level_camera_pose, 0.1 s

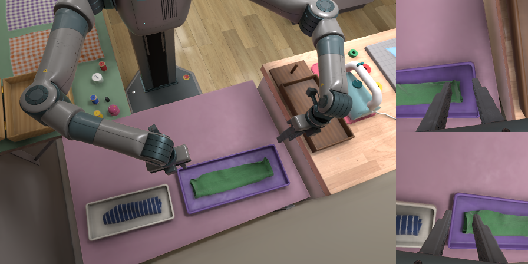R -24 856 197, 17 98 5, 95 -18 27, 40. L 387 856 316, -17 98 -5, 95 18 27, 40. Base. Camera 1019, 5 93 36, 100 -6 0
R494714299517598505595482527040 L597714329483598495595518527040 B500500500

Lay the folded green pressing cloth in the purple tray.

done
